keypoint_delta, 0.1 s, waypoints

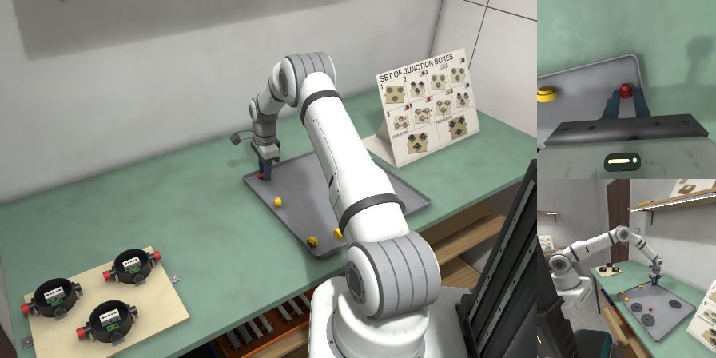R -10 804 1086, 1 100 1, -40 0 92, 24. Base. Camera 824, 0 60 80, 100 0 0

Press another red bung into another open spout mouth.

R500499500491501522510501478 B500500500
